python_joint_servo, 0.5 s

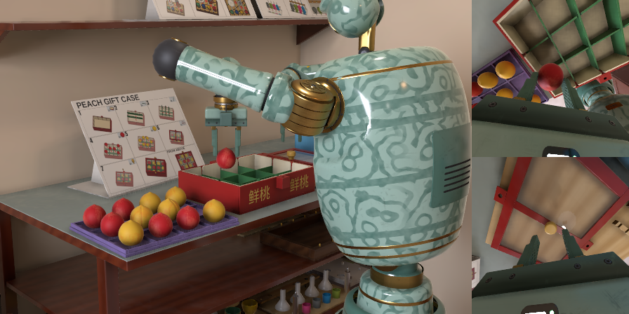R joints 112 41 -109 68 -108 96 -139, 626 -332 98, 0 0 -100, -71 -70 0, 46. L joints 126 35 -110 114 132 -92 57, 462 133 148, 0 0 -100, -70 -72 0, 48. Torso joints 222. Base. Camera -762 1310 523, 69 -69 -22, -70 -71 0
right.servo_j([1.961, 0.718, -1.903, 1.189, -1.885, 1.681, -2.419])
right.gripper.move(0.046)
left.servo_j([2.205, 0.604, -1.923, 1.986, 2.306, -1.601, 0.997])
left.gripper.move(0.048)
torso.move(0.222)
base.move(0.000, 0.000, 0.000)

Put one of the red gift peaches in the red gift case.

right.servo_j([1.962, 0.719, -1.903, 1.191, -1.885, 1.681, -2.419])
left.servo_j([2.139, 0.231, -1.874, 1.694, 2.335, -1.566, 1.065])
left.gripper.move(0.045)
